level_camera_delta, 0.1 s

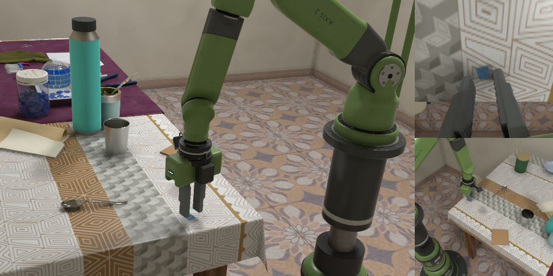R 6 585 906, 0 100 0, 77 0 64, 24. Camera 598, 3 41 91, 100 -7 0

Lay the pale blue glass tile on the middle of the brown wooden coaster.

R499505502500498500500
